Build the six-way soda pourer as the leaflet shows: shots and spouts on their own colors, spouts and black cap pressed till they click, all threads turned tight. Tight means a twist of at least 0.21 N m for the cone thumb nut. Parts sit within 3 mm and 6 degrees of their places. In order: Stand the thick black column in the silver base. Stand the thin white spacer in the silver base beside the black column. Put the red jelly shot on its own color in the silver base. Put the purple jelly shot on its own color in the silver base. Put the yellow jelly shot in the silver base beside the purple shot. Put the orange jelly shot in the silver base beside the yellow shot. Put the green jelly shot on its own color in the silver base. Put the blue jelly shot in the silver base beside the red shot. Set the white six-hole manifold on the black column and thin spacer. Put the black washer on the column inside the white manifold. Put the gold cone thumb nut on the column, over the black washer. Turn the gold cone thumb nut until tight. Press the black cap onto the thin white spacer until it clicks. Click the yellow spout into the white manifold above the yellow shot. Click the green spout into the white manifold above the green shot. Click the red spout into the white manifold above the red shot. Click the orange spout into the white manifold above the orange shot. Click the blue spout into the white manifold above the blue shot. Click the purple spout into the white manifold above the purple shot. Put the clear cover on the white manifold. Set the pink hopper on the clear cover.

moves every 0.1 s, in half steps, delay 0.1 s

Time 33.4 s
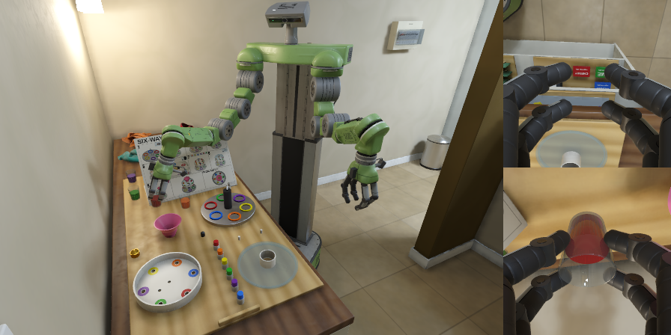C528 R405651481462592490523499403026t519479646i518522646m482522646r482478646e464611554 L586635440500600500542500409026t519521646i518479646m482479646r482522646e583594514

R599486509502514498500
R600502517502512500500
R599510523500512500500
R595522527500512500500
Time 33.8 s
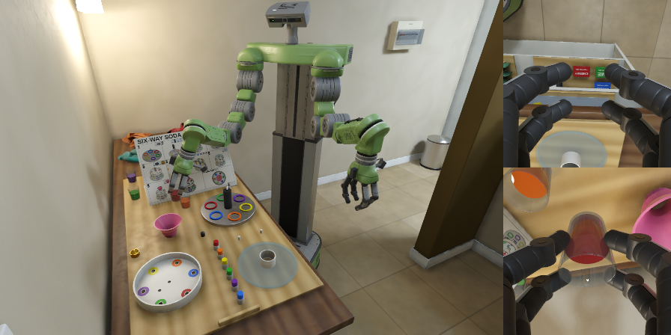C528 R426647482461592494515500401026t519479646i518522646m482522646r482478646e475616555 L586635440500600500542500409026t519521646i518479646m482479646r482522646e583594514

R590532532502512500500
R583540536502512500500
R577542536502512500500
R562536531502510498500
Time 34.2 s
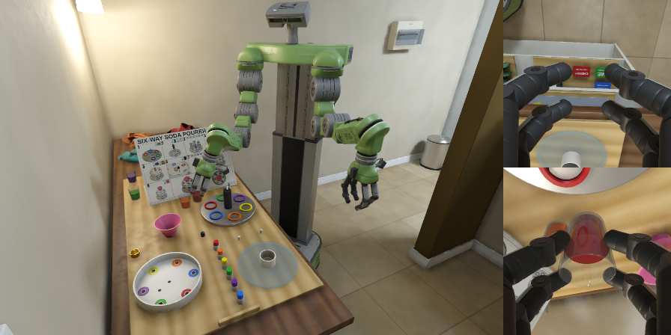C528 R445653488460592497506500400026t519479646i518522646m482522646r482478646e485624561 L586635440500600500542500409026t519521646i518479646m482479646r482522646e583594514

R542526524
R521512515500502500500
hold
hold
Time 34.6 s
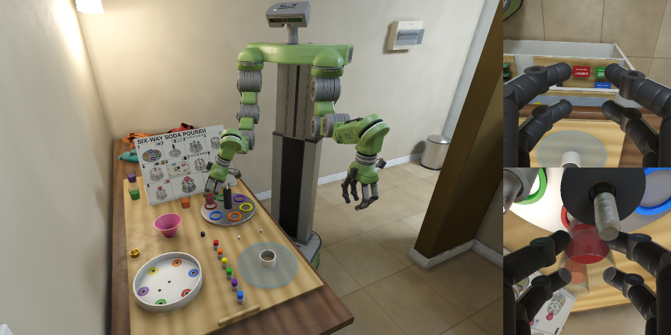C528 R455659493461592499502500400026t519479646i518522646m482522646r482478646e490629565 L586635440500600500542500409026t519521646i518479646m482479646r482522646e583594514

R498500502
hold
R499508504500500498500
R499516506499500496500
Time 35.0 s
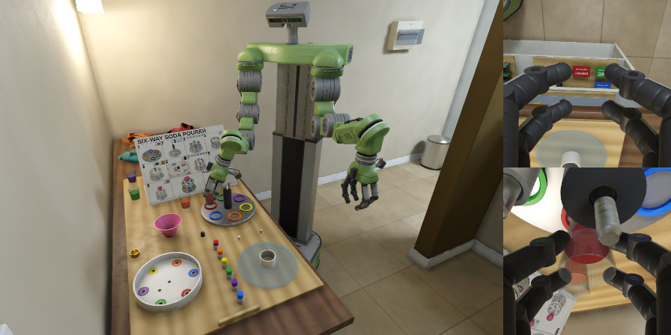C528 R455659493461592499501500400026t519479646i518522646m482522646r482478646e490629565 L586635440500600500542500409026t519521646i518479646m482479646r482522646e583594514

R499518506
R499516504
R498510502
hold
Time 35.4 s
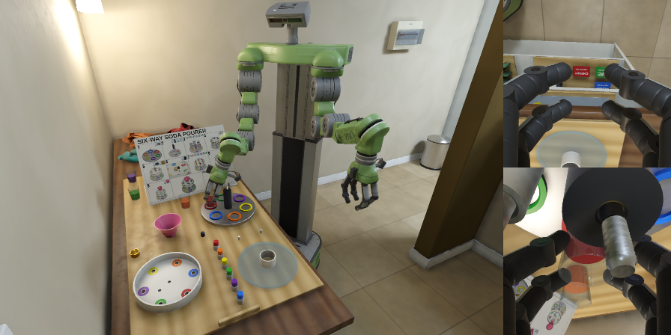C528 R455663493462593499501500400026t519479646i518522646m482522646r482478646e490630566 L586635440500600500542500409026t519521646i518479646m482479646r482522646e583594514

R501500504
hold
Rt499506498i501492497m501492497r501509497
Rt500502499i500497499m500497499r500503499
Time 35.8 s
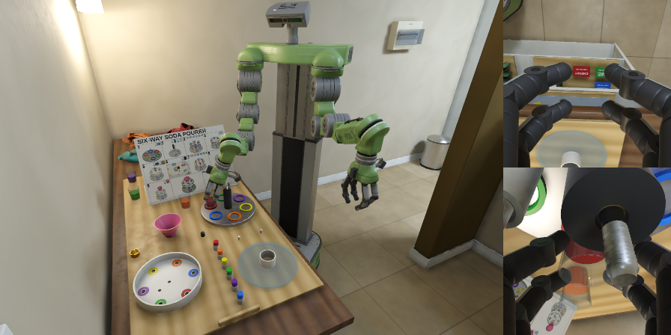C528 R455663494462593499501500400026t519479646i518522646m482522646r482478646e490630566 L586635440500600500542500409026t519521646i518479646m482479646r482522646e583594514

Rt500499500i500501500m500501500r500499500
Rt500499500i500501500m500501500r500499500
Rt500498500i500502500m500502500r500498500
Rt500498500i500502500m500502500r500498500
Rt500494500i500505500m500505500r500495500
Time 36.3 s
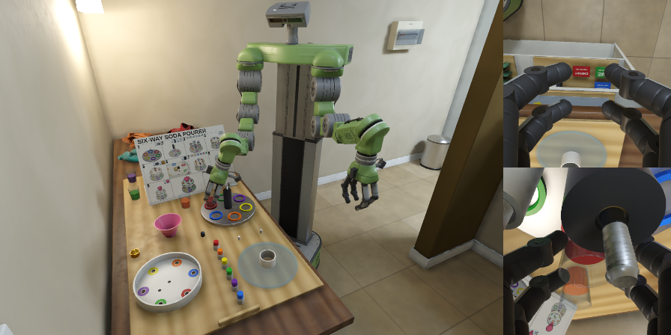C528 R455664494462593499501500400031t519477646i518524646m482525646r482475646e490630566 L586635440500600500542500409026t519521646i518479646m482479646r482522646e583594514

Rm500505500r500495500
Rr500497500
Rm500501500
R500494502
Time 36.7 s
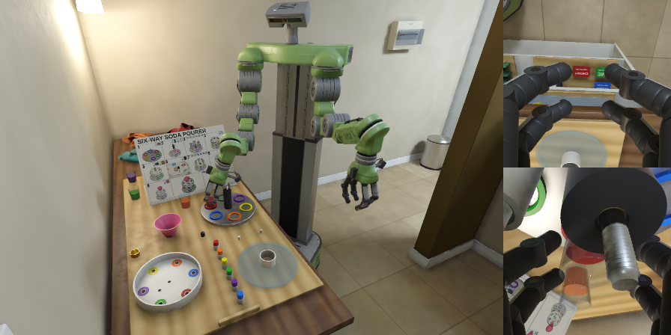C528 R455664494462593499501500400040t519472646i518528646m482530646r482471646e490631566 L586635440500600500542500409026t519521646i518479646m482479646r482522646e583594514

R500470502
R496442503
R488420500
R473414498502500500500t499498500i500503500m500502500r500498500
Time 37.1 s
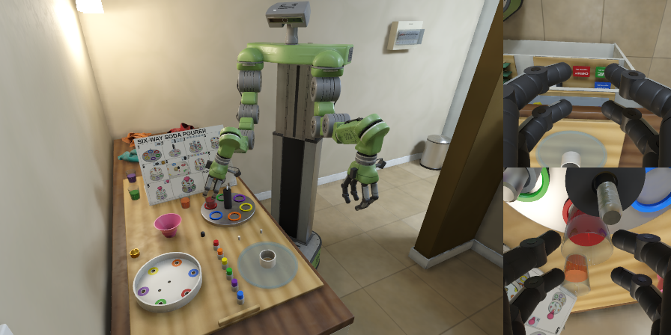C528 R454653493462593499502500400041t519471646i518528646m482529646r482471646e489626564 L586635440500600500542500409026t519521646i518479646m482479646r482522646e583594514

R446426492502498498500
R419442487501494496500
R402452485501492496500
R397456488502494498500
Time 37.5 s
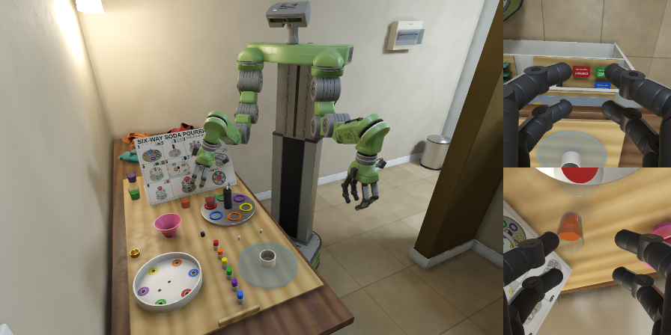C528 R441641491464593499505501400045t518470646i518531646m482531646r482469646e483618559 L586635440500600500542500409026t519521646i518479646m482479646r482522646e583594514

R398458494500494498500
R396458498499492496500
R398458506499490496500
R397456512500490498500
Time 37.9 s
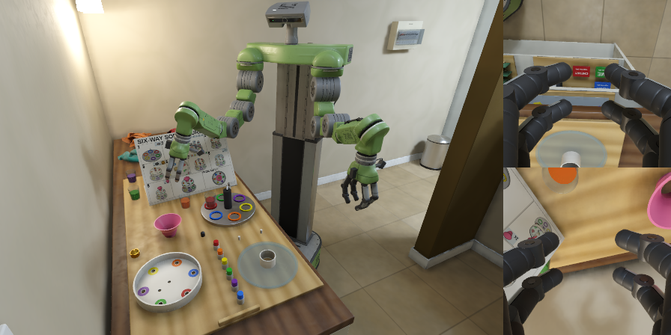C528 R416631489467595499511502401045t518470646i518531646m482531646r482469646e467605553 L586635440500600500542500409026t519521646i518479646m482479646r482522646e583594514

R398458518499492496500
R401458526499492496500
R402458534499490496500
R405458541499490496500
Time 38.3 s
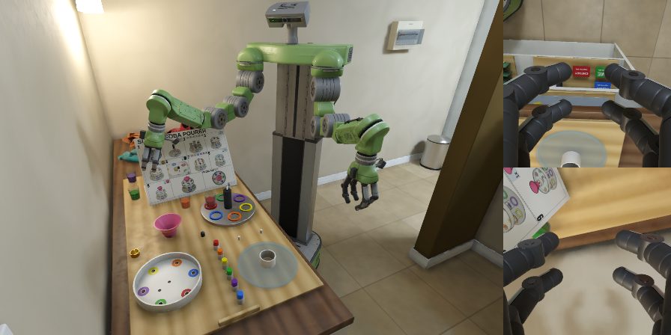C528 R397623492470595497517502401045t518470646i518531646m482531646r482469646e456596553 L586635440500600500542500409026t519521646i518479646m482479646r482522646e583594514

R409456551500492498500
R414458558500492498500
R419458565499490496500
R424460573499490496500
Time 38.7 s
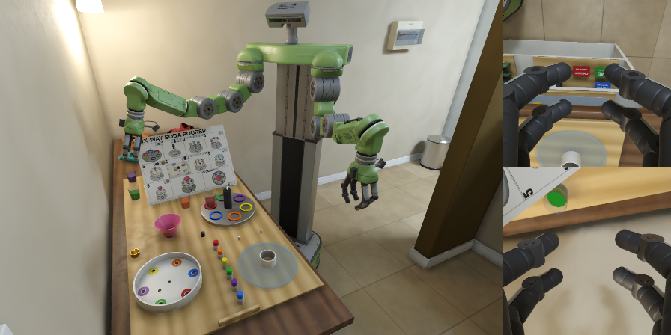C528 R375613505474596495524502403045t518470646i518531646m482531646r482469646e441583559 L586635440500600500542500409026t519521646i518479646m482479646r482522646e584594514

R430466580499492496500
R436478583499492496500
R444510584502492498500
R452540580502492498500
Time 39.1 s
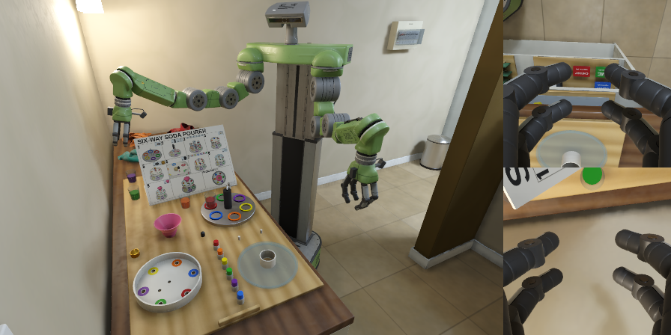C528 R361610522477597494531501405045t518470646i518531646m482531646r482469646e432579569 L586635440500600500542500409026t519521646i518479646m482479646r482522646e583594514

R460562577500494498500e483540543
R465572574500494498500
R472582569
R476586565500496498500
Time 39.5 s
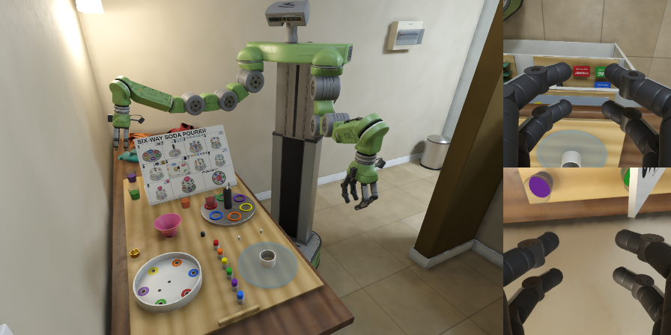C528 R353623536479598493535501406045t518470646i518531646m482531646r482469646e429586576 L586635440500600500542500409026t519521646i518479646m482479646r482522646e583593514

R481590558500496498500
R484594553500496500500
R488596551502496500500
R487588547500496500500
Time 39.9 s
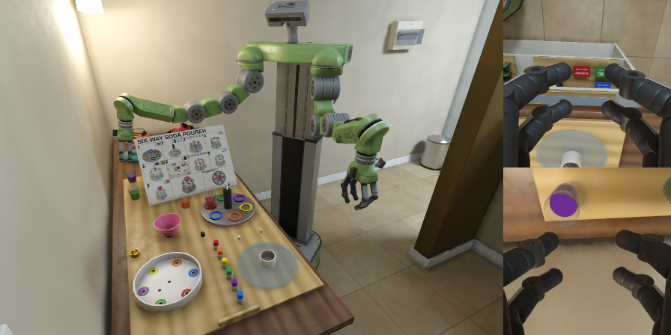C528 R349644548481598492538500407045t518470646i518531646m482531646r482469646e429598584 L586635440500600500542500409026t519521646i518479646m482479646r482522646e583593514

R492572538
R494554529
R499524516500500500500
hold
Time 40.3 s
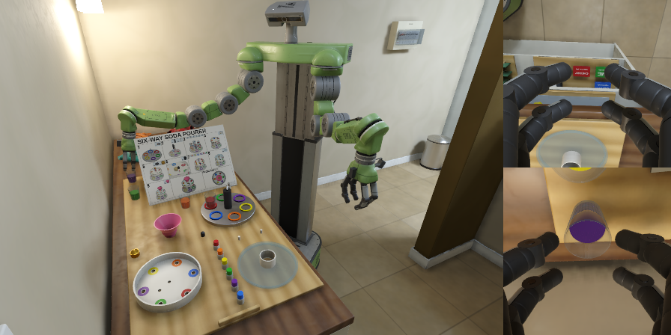C528 R346658555482598492539500408045t518470646i518531646m482531646r482469646e429605589 L586635440500600500542500409026t519521646i518479646m482479646r482522646e583593514

R502498502
hold
R504500499
R504514499
R504532497
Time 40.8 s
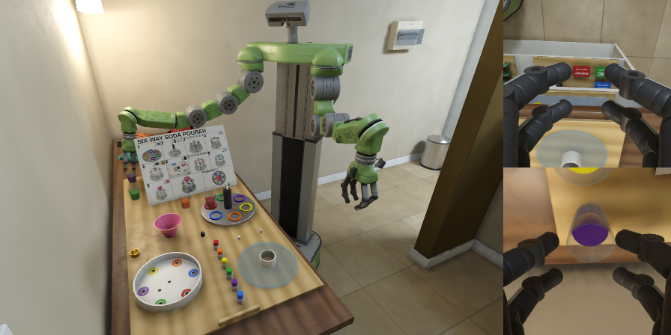C528 R346659555482598492539500408045t518470646i518531646m482531646r482469646e429606589 L586635440500600500542500409026t519521646i518479646m482479646r482522646e583593514

R504538499
R502532502
R502518502
hold
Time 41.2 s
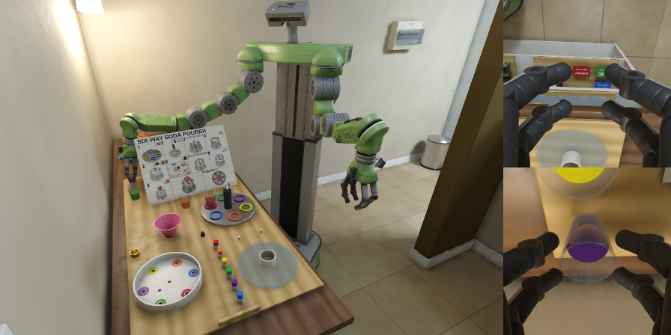C528 R347666555482598492539500408045t518470646i518531646m482531646r482469646e429607589 L586635440500600500542500409026t519521646i518479646m482479646r482522646e583593514

hold
Rt500502500i500498500m500498500r500502500
Rt500508500i500492500m500492500r500508500
Rt500511500i500489500m500489500r500511500
Rt500511500i500489500m500489500r500511500
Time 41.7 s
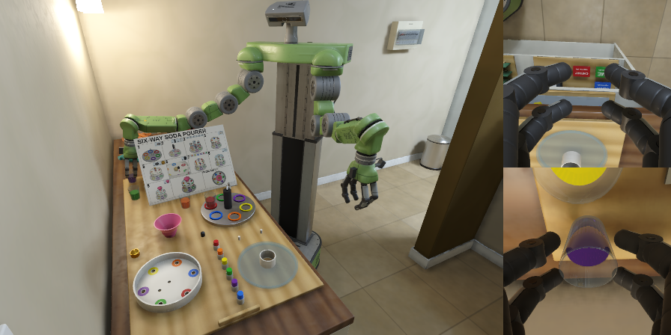C528 R347667555482598492539500408040t518472646i518529646m482529646r482471646e430607589 L586635440500600500542500409026t519521646i518479646m482479646r482522646e583593514

Rt500504500i500491500m500491500r500506500
Rt500501499i500498499m500498499r500502499
Rt500505498i500494498m500493498r500507498
Rt500509497i500489496m500489496r500512496
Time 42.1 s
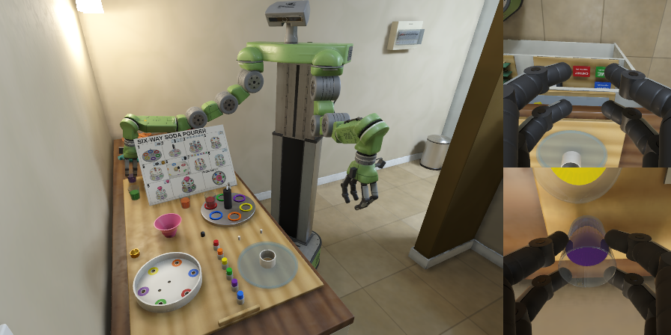C528 R347667555482598492539500408029t518478647i518523647m482523647r482478647e430607589 L586635440500600500542500409026t519521646i518479646m482479646r482522646e583593514

Rt500510497i500488496m500487496r500513496
Ri500488496
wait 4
R504496499
hold
hold
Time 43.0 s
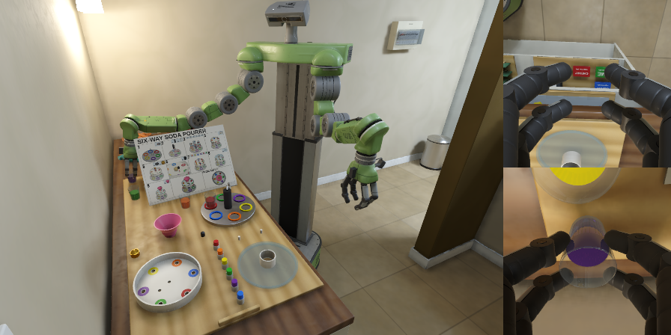C528 R347667554482598492539500408026t518479646i518522646m482522646r482479646e430607589 L586635440500600500542500409026t519521646i518479646m482479646r482522646e583593514

hold
R503470504
R504438501
R504412501
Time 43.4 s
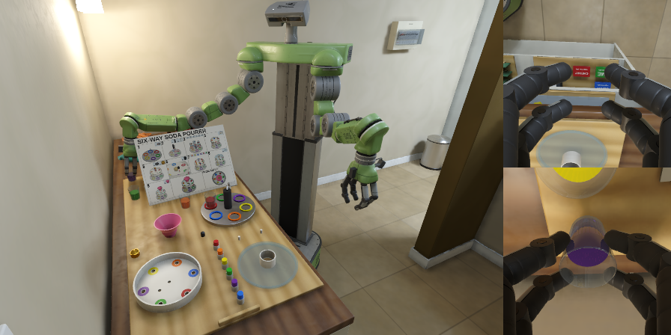C528 R347663554482598492539500408026t518479646i518522646m482522646r482479646e430607589 L586635440500600500542500409026t519521646i518479646m482479646r482522646e583593514

R508398501
R515390494
R524392486
R532394483502498500500
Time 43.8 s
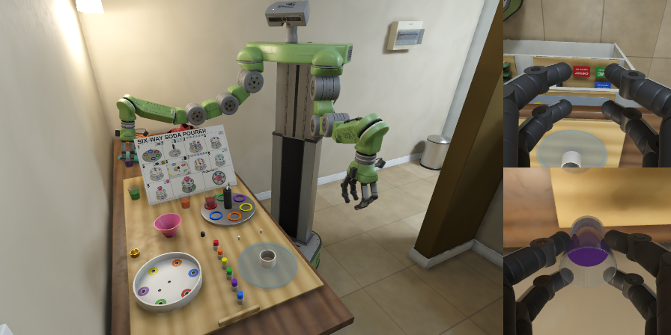C528 R349639553481598492539500408026t518479646i518522646m482522646r482479646e429600588 L586635440500600500542500409026t519521646i518479646m482479646r482522646e583593514

R537394480
R539396480
R539398480500500498500
R541396479
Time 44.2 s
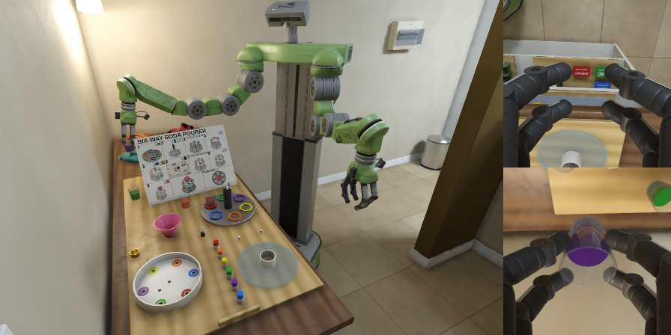C528 R356620549481598492540501408026t518479646i518522646m482522646r482479646e430593585 L586635440500600500542500409026t519521646i518479646m482479646r482522646e583593514

R541398479
R547404474
R554414471500498500500
R571444462
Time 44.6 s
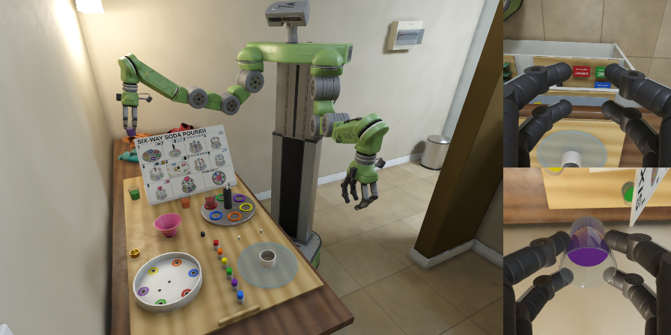C528 R365599543481598492540500408026t518479646i518522646m482522646r482479646e433579582 L586635440500600500542500409026t519521646i518479646m482479646r482522646e583593514

R584472456500498498500
R593496451
R595508450502498498500e569494489 Le499502496
R595522450e565508488
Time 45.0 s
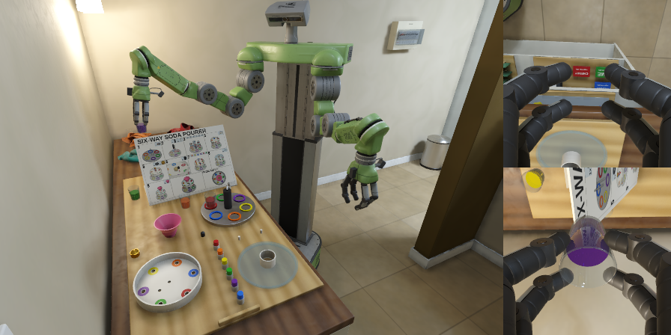C528 R383594533481598492541500409026t518479646i518522646m482522646r482479646e444574579 L586635440500600500542500409026t519521646i518479646m482479646r482522646e583593514

R596530452500498498500e559524489
R594536455500498498500e555532489 Le499500496
R592536455
R592536457500498498500
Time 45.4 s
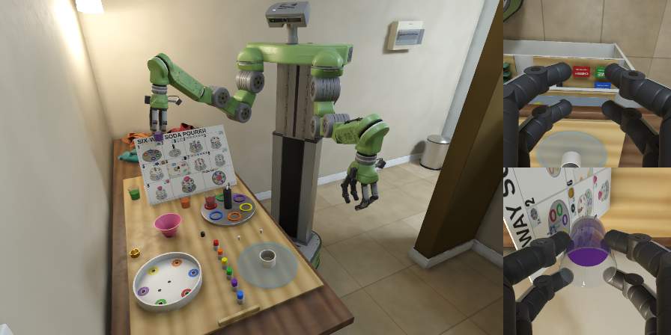C528 R403600523481598492542500409026t518479646i518522646m482522646r482479646e458578577 L586635440500600500542500409026t519521646i518479646m482479646r482522646e583594514

R593536459500496498500
R593536461
R593536463500498500500
R594536465500498500500e546524495
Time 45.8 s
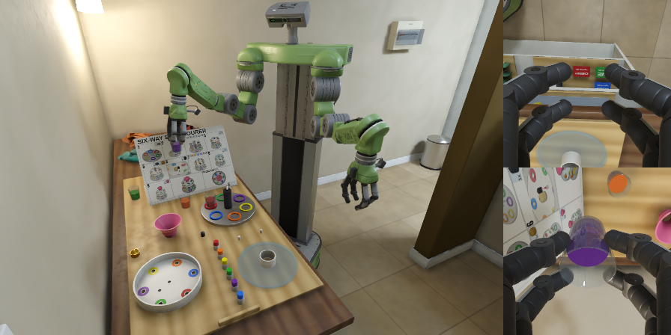C528 R426609512481598491544501410026t518479646i518522646m482522646r482479646e472588574 L586635440500600500542500409026t519521646i518479646m482479646r482522646e583594514

R594534467500498498500
R596536469500498498500
R597536473500496498500
R598534476
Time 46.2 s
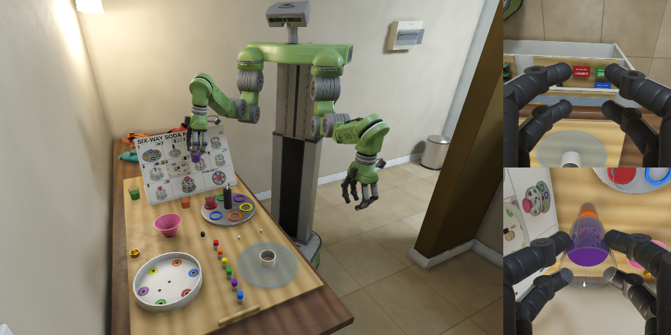C528 R444616505482598491546500411026t518479646i518522646m482522646r482479646e480592574 L586635440500600500542500409026t519521646i518479646m482479646r482522646e583594514

R598534482500496498500
R599536488500496498500
R599536497500496500500
R597540509500496500500
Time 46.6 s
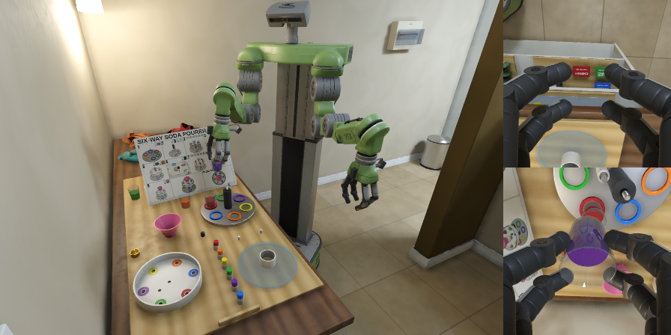C528 R466624501482598491548501412026t518479646i518522646m482522646r482479646e489598574 L586635440500600500542500409026t519521646i518479646m482479646r482522646e583594514

R586548521500496498500
R561568525500496498500
R536586523e513556532
R519598517500498498500
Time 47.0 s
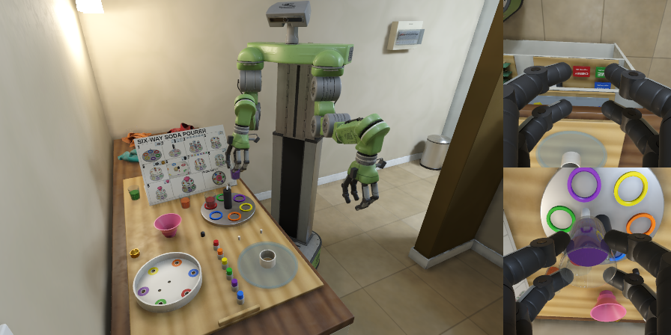C528 R483640505482598490550501414026t518479646i518522646m482522646r482479646e497611581 L586635440500600500542500409026t519521646i518479646m482479646r482522646e583594514

R512598510
R507580507
R505558507
R501528506
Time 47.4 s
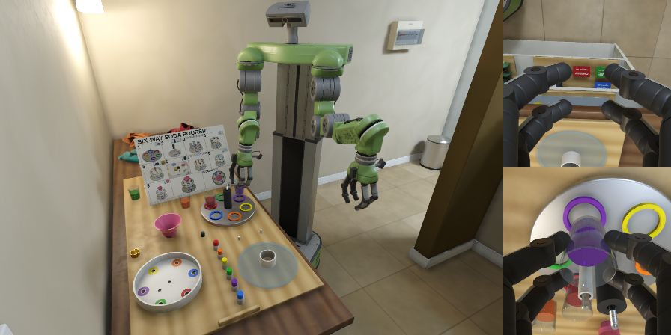C528 R485656506483598490551500414026t518479646i518522646m482522646r482479646e497622584 L586635440500600500542500409026t519521646i518479646m482479646r482522646e583594514

R499508504e500500500
Re500494498
hold
hold
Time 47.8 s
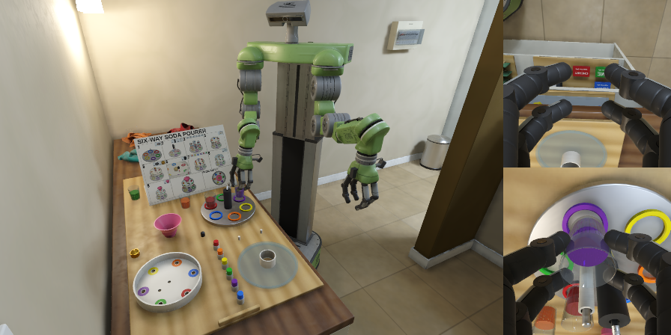C528 R485659506483598490551500414026t518479646i518522646m482522646r482479646e497623586 L586635440500600500542500409026t519521646i518479646m482479646r482522646e583593514

R498506502
R499516504
R499518504
R499516504
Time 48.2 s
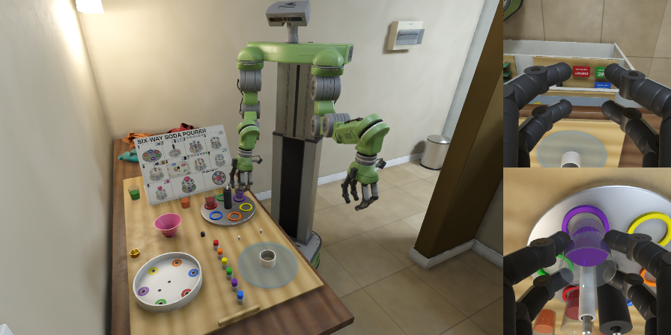C528 R485661507483598490551500414026t518479646i518522646m482522646r482479646e497625586 L586635440500600500542500409026t519521646i518479646m482479646r482522646e583593514

hold
R501502504
hold
hold
hold
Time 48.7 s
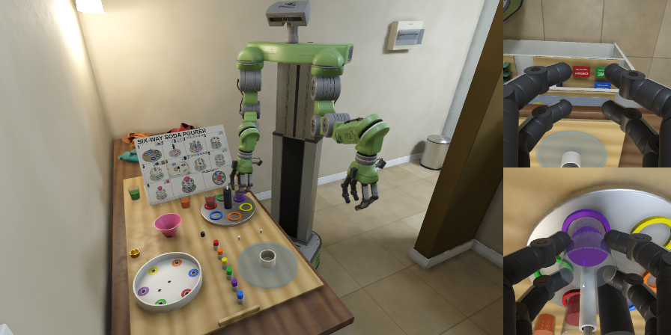C528 R485663507483598490551500414026t518479646i518522646m482522646r482479646e497626587 L586635440500600500542500409026t519521646i518479646m482479646r482522646e583593514

hold
R496500503
hold
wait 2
Rt500504499i500494498m500493498r500506498
